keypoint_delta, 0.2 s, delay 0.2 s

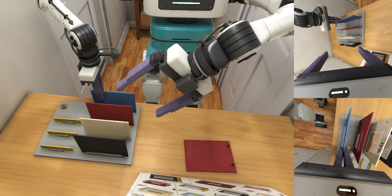R -191 586 518, 0 100 0, -11 0 -99, 7. L -20 399 337, -72 70 6, 69 72 -5, 128. Base. Camera 686, -1 76 65, 100 2 0

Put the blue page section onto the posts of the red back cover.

R500490500499500494501500507 L499501500 B500500500
